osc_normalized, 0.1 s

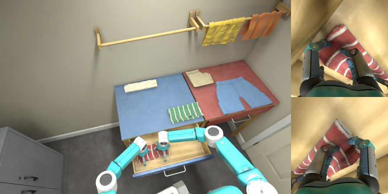R 465 -75 707, -2 2 -100, -98 18 2, 83, tips 0 -8 122, 36 0 123, 0 88 115, -36 0 123. L 488 69 707, -3 0 -100, 99 -17 -3, 74, tips 0 10 123, 36 0 123, 0 -78 121, -36 0 123. Base. Camera 197 110 1868, 53 -18 -83, -39 -92 -5

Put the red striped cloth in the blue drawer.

[-0.001, 0.001, 0.010, -0.001, -0.006, 0.000, -0.34, 0.000, 0.000, 0.000, 0.000, 0.000, 0.000, 0.000, 0.000, 0.000, 0.000, 0.000, 0.000, 0.002, 0.000, 0.009, -0.002, -0.006, 0.000, -0.18, 0.000, 0.000, 0.000, 0.000, 0.000, 0.000, 0.000, 0.000, 0.000, 0.000, 0.000, 0.000, 0.000, 0.000, 0.000]
